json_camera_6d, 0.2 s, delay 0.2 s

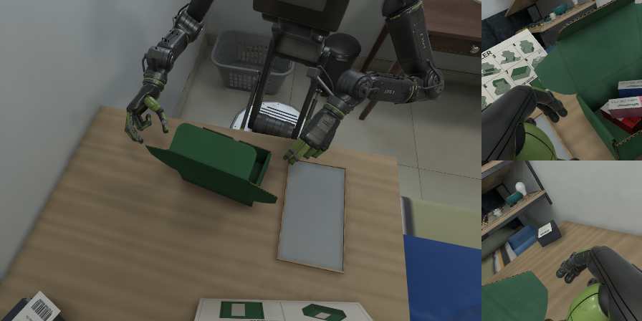R -246 -74 739, 40 92 1, -90 39 -21, 57, tips 15 11 124, 23 82 126, 6 83 125, -10 41 66, -22 39 60. L 148 -29 744, -38 52 77, 45 -62 64, 57, tips 15 -11 124, 24 -83 125, 7 -83 125, -10 -40 66, -21 -39 59. Base. Camera 798, 2 -46 -89
{"right": {"position": [-0.246, -0.074, 0.739], "rotation": [0.202, -0.075, -0.977, -0.895, 0.390, -0.215], "gripper": 0.057, "thumb": [0.015, 0.011, 0.124], "index": [0.023, 0.082, 0.126], "middle": [0.006, 0.083, 0.125], "ring": [-0.010, 0.041, 0.066], "little": [-0.022, 0.039, 0.060]}, "left": {"position": [0.148, -0.029, 0.744], "rotation": [-0.809, -0.588, -0.007, 0.446, -0.621, 0.644], "gripper": 0.057, "thumb": [0.015, -0.011, 0.124], "index": [0.024, -0.083, 0.125], "middle": [0.007, -0.083, 0.125], "ring": [-0.010, -0.040, 0.066], "little": [-0.021, -0.039, 0.059]}, "base": [0.000, 0.000, 0.000]}

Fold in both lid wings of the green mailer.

{"right": {"position": [-0.257, -0.051, 0.727], "rotation": [0.231, -0.088, -0.969, -0.866, 0.435, -0.246], "gripper": 0.057, "thumb": [0.015, 0.011, 0.125], "index": [0.023, 0.082, 0.126], "middle": [0.006, 0.082, 0.125], "ring": [-0.010, 0.041, 0.066], "little": [-0.021, 0.039, 0.060]}, "left": {"position": [0.146, -0.010, 0.729], "rotation": [-0.798, -0.529, -0.287, 0.215, -0.696, 0.685], "gripper": 0.057, "thumb": [0.015, -0.011, 0.124], "index": [0.024, -0.083, 0.125], "middle": [0.007, -0.083, 0.125], "ring": [-0.010, -0.040, 0.066], "little": [-0.021, -0.039, 0.059]}, "base": [0.000, 0.000, 0.000]}
